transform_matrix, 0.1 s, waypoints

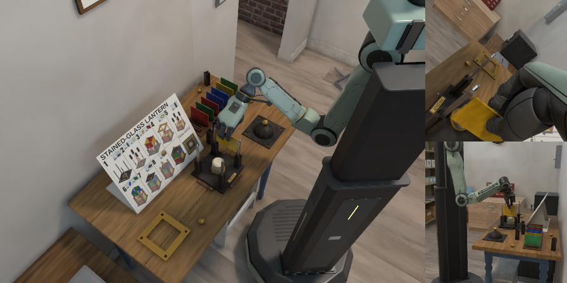R 166 424 184, -1 19 -98, -76 63 13, 0, tips 19 47 148, 31 63 150, 8 65 149, -13 52 68. Base. Camera -712 537 1285, 61 -4 -79, -5 -100 1
matrix: -0.648 -0.762 -0.013 0.166 -0.750 0.634 0.187 0.424 -0.134 0.131 -0.982 0.184; gripper: 0.000; thumb: 0.019 0.047 0.148; index: 0.031 0.063 0.150; middle: 0.008 0.065 0.149; ring: -0.013 0.052 0.068
base: 0.000 0.000 0.000

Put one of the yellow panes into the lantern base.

matrix: -0.644 -0.765 -0.021 0.164 -0.754 0.630 0.187 0.424 -0.130 0.136 -0.982 0.180; thumb: 0.021 0.065 0.141; index: 0.029 0.055 0.146; middle: 0.007 0.056 0.145; ring: -0.013 0.051 0.068
base: 0.000 0.000 0.001
